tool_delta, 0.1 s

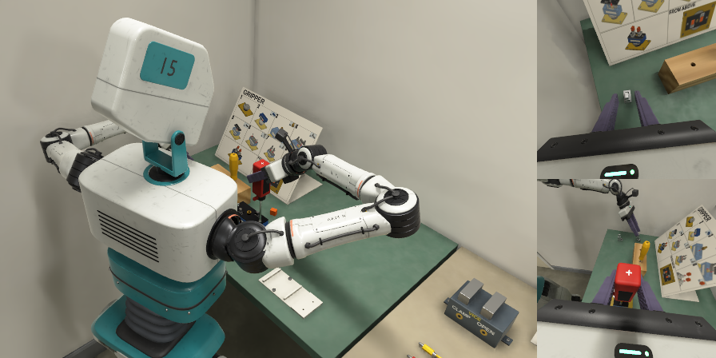R 2 817 1148, -53 64 56, 73 0 68, 42. L -271 1003 1515, 52 80 31, 51 0 -86, 38. Base. Camera 1068, 2 59 81, 100 -4 0

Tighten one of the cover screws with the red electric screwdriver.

R494500505500500500490 L500500501500500500500 B500500500
